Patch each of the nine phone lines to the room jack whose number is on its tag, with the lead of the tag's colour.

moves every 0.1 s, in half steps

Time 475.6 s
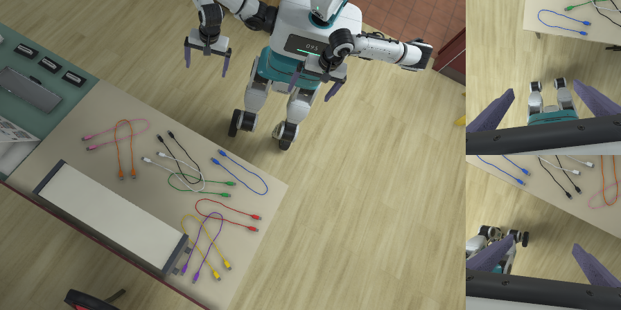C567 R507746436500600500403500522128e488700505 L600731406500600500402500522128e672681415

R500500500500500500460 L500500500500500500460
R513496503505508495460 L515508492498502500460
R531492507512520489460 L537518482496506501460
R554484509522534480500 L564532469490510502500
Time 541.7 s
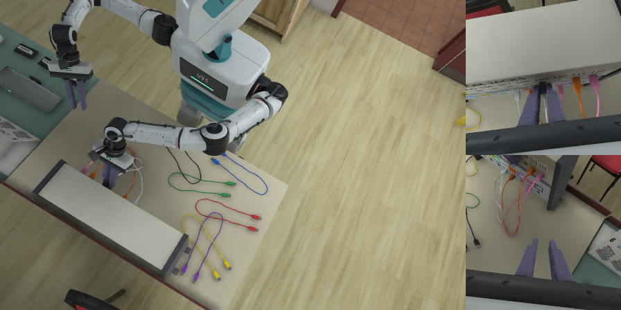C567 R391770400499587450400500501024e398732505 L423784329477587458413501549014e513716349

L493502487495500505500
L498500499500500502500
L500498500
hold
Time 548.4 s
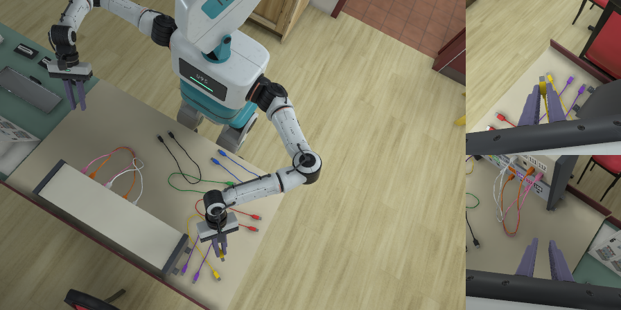C567 R390770399500587450400500501024e398732505 L524785273514587452404500471014e584714329

L415460573500536500500e480474503
L409482579500536500500e467476500
L405500580502538500500e458484498
L405508580502538500500e454490497
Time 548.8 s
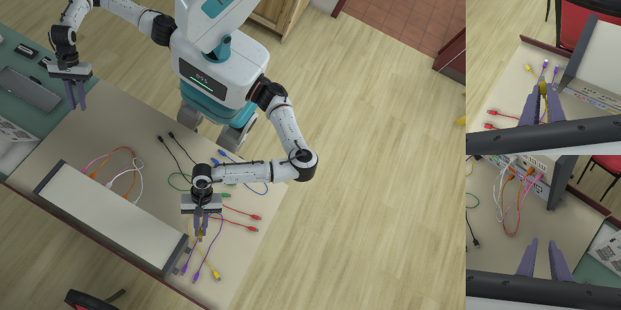C567 R390770399500587450400500501024e398732505 L504779289501586450400500499014e578710329

L405514582502538501500e450496496
L405520582500538502500e443502496
L407524581500536502500e438500499
L408530577500534500500
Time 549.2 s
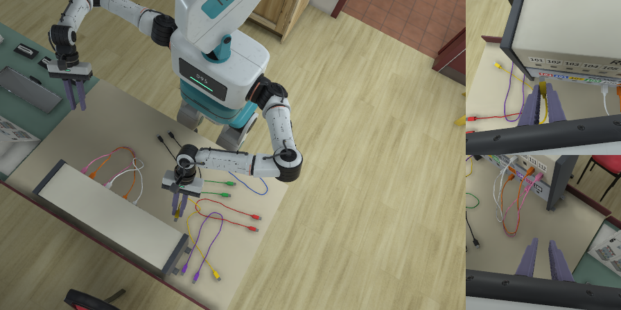C567 R390770399500587450400500501024e398732505 L484783307487587452404500527014e565709329

L415548563502532500500
L427570545502528501500
L453582516500522502500
L478584493500516502500e485544491
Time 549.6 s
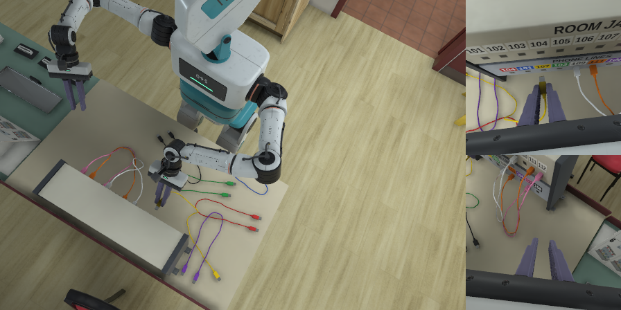C567 R390770399500587450400500501024e398732505 L468797317478587456411501546014e553716328

L492572484500510502500e496536493
L495552487e495528495
L496528493e494512500
Le496502501
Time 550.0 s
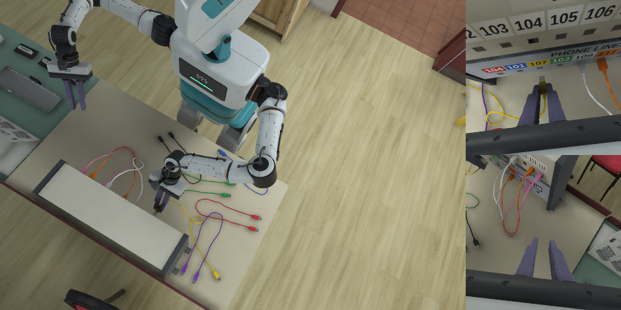C567 R390770399500587450400500501024e398732505 L467809314475587457413500550014e551722327

hold
hold
L497500486
L489500474
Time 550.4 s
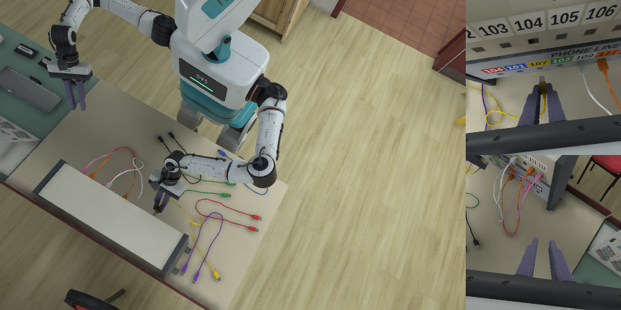C567 R390770399500587450400500501024e398732505 L466809313475587457413500550014e551722327

L487500474
L489500482
L492498485
L492500485
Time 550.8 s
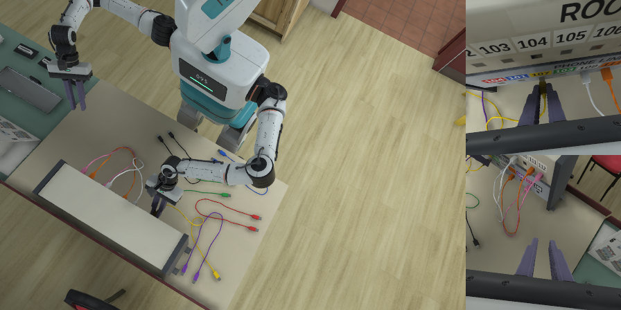C567 R390770399500587450400500501024e398732505 L464809309475587458413500550014e550723327

hold
hold
hold
L495500487
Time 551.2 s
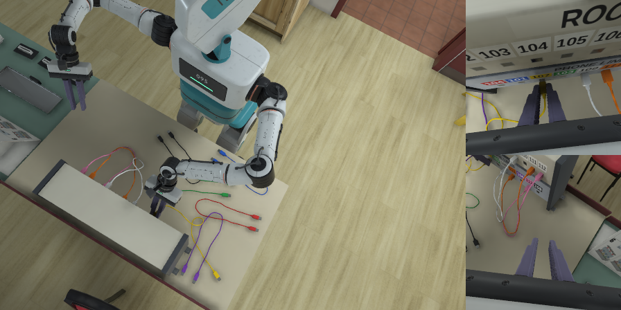C567 R391770400500587450400500501024e398732505 L464809308475587458413500550014e550723327

L489500480
L487502474
L484502471
L487502474493500504500
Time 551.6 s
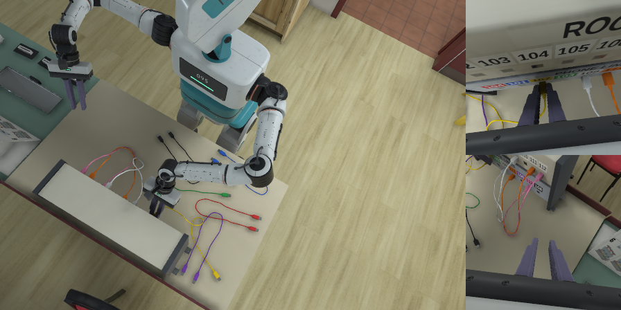C567 R391770400500587450400500501024e398732505 L463809307476588459413500550014e549724327

L488502478489500507500
L495500487495500503500
L499498496500500500500
L500498500500498500500
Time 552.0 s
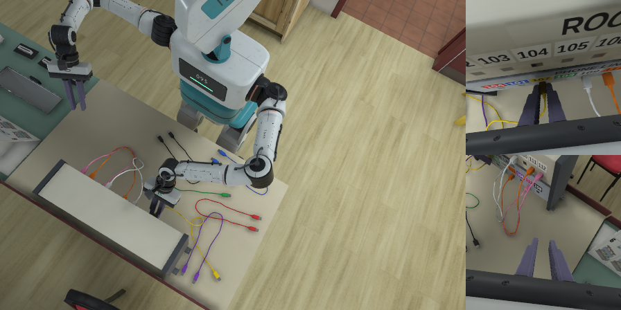C567 R390770399500587450400500501024e398732505 L463809307476587457413500550014e549724327

hold
L500498498500500500500
hold
hold
L500500498500500500510
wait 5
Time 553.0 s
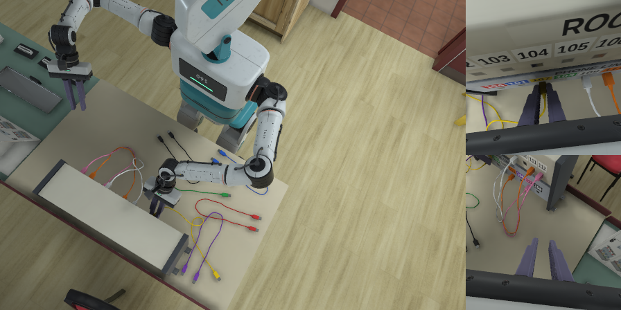C567 R390770399500587450400500501024e398732505 L463809307476587458413500550014e549724327

hold
hold
hold
L500500502
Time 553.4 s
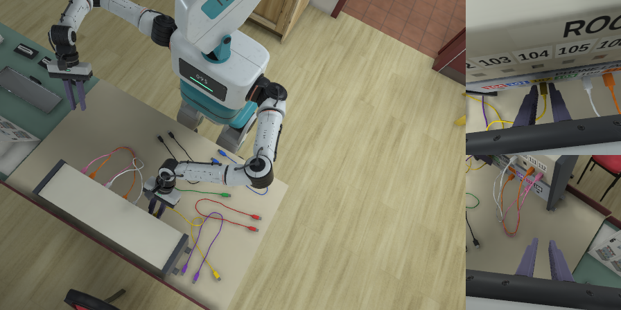C567 R390770399500587450400500501024e398732505 L463809306476587457413500550024e549724327

L501496504e502488501
L507476513
L514456523500502500500
L521440534500520500500
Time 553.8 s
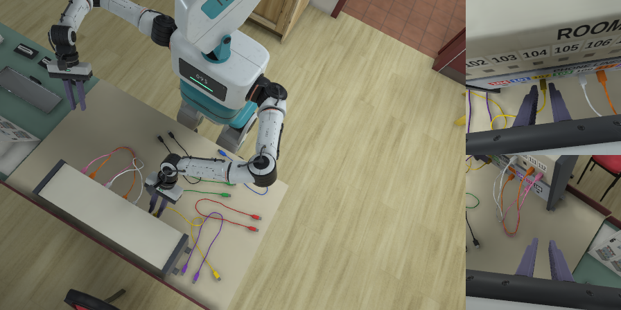C567 R390770399500587450400500501024e398732505 L465802310474587458415500552024e551720327

L527436541500540500500
L536454543500560500500e592478497
L541480541500572500500e603494499
L544496536500576500500
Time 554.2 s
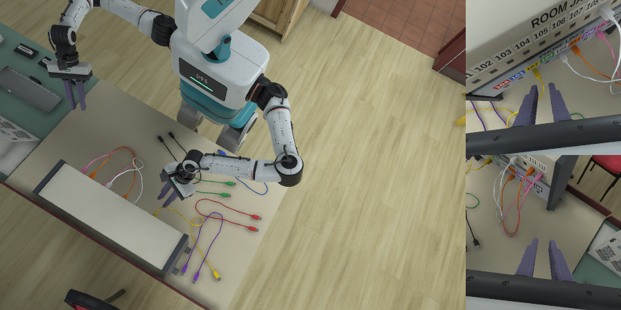C567 R390770399500587450400500501024e398732505 L473794319458587474447500585024e570716327

L544502534500576500500
L543508532502576500500
L541508531500576498500
L540508529500576498500
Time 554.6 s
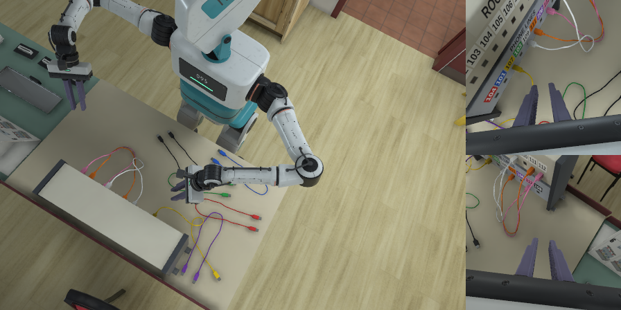C567 R391770399500587450400500501024e398732505 L482795326451587500501500600024e588721328

L542508528500576500500
L545510530500576500500
L545510530500578500500e504518499
L544510528500578500500e491510496
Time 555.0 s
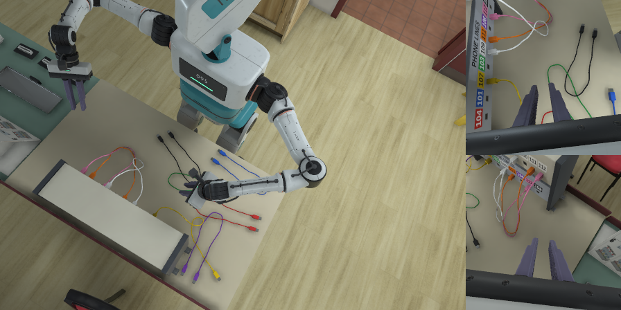C567 R391770399500587450400500501024e398732505 L492797332459587528555500584024e593727329

L546508527498578500500
L548508527498578500500
L547508523500576500500
L547510521500576500500e462504489
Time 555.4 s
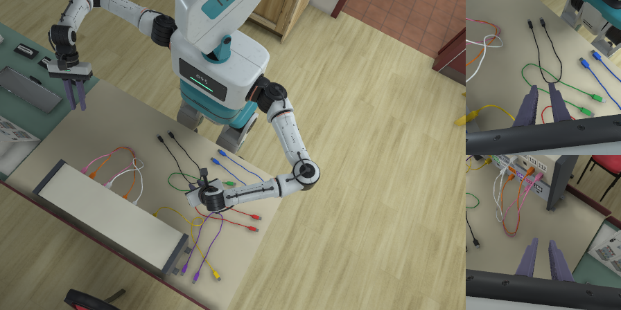C567 R390770399500587450400500501024e398732505 L502799338480587546592500540024e588730327

L549510521500576500500e465502490
L551510520500576498500e465500492
L550510518500576500500e463500493
L551510516500576500500
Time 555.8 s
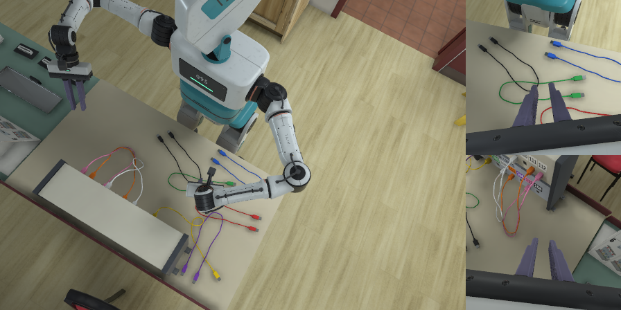C567 R390770399500587450400500501024e398732505 L513801342508587549599500484024e581730326

L551510516500576500500
L551512514498576500500
L552512511498576500500e483496498
L553512513500576498500e483496498
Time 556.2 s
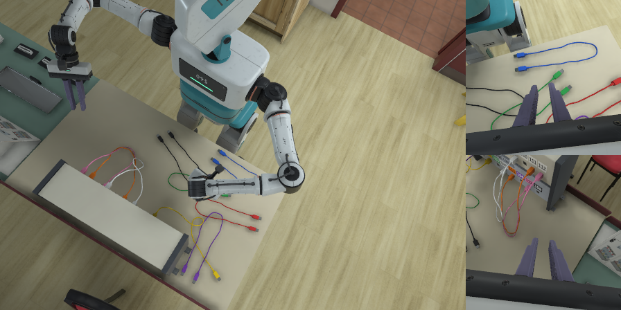C567 R390770399500587450400500501024e398732505 L524803345533587536574500433024e576730325

L553512513500574498500e487494499
L555516513500574500500
L554518511500574500500
L550530510502572500500
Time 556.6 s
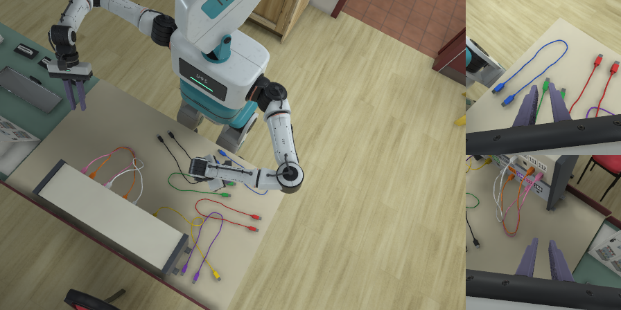C567 R391770399500587450400500501024e398732505 L536807348548587512526499403024e575730325

L541542508501564498500
L524550504500538500500
L507550502500512500500e491518498
L500532500
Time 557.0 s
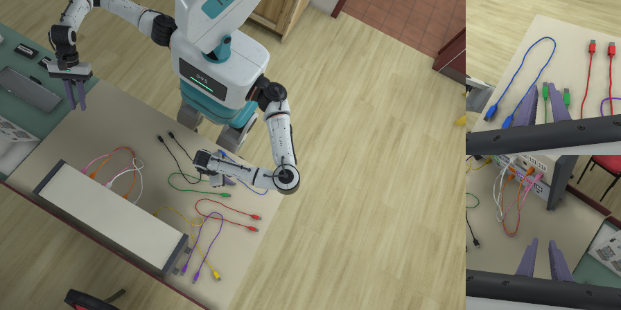C567 R391770399500587450400500501024e398732505 L541817349550586501502500400024e574735325

hold
hold
hold
L498522499500512500500
L495544497500522500500
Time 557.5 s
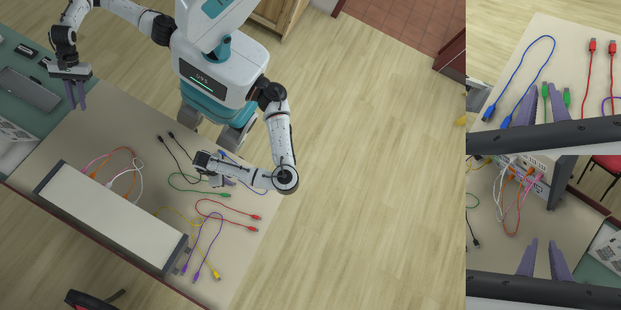C567 R391770399500587450400500501024e398732505 L540819348550587499499500400024e573736324

L495552497500516500500
L498546499500506502500
L500528500500502502500
hold
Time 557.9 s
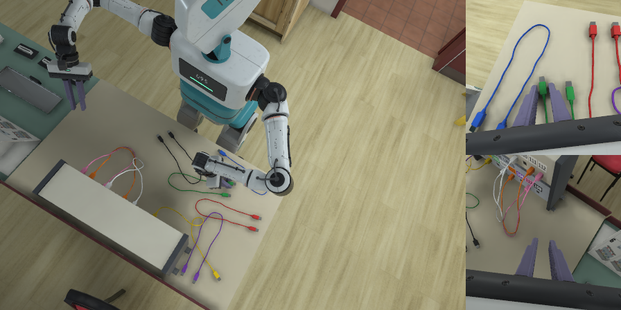C567 R390770399500587450400500501024e398732505 L540828348550587496492500400024e570741324

hold
L500502500500500500476
hold
hold
hold
